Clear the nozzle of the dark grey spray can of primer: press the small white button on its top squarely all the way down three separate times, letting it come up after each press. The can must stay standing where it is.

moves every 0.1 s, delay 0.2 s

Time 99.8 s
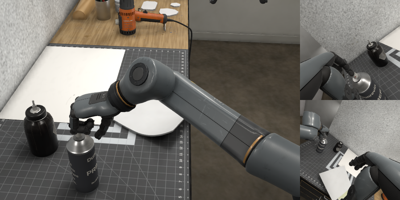C537 R552577451501600500400501509096t517487622i529606624m506607625r482607621e642578482 L465635396481598505598520492017t517477624i526431625m506456575r487460567e568607334

hold
L500501499i500498500
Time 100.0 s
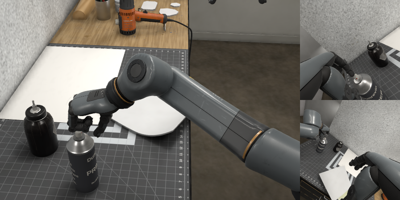C537 R552577451501600500400501509096t517487622i529606624m506607625r482607621e642578482 L464634396481598505598519492016t517477624i525432625m506456575r487460567e569606336

L500508499
L500515499e498503492
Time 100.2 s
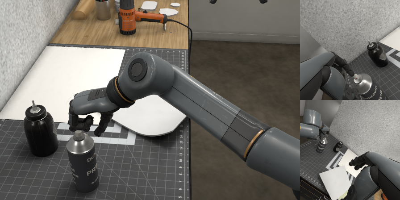C537 R552577450501600500400501509096t517487622i529606624m506607625r482607621e642577482 L465634396481598505598519492017t517477624i526430625m506456575r487460567e569606336

L501518499
L502520499
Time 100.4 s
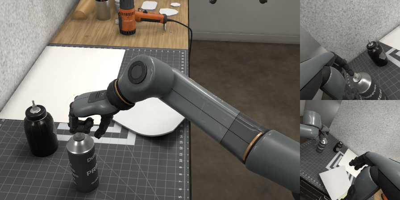C537 R552577451501600500400501509096t517487622i529606624m506607625r482607621e642577482 L465636396481598505598519492017t517477624i526430625m506456575r487460567e568607335

L500520499
L498518500
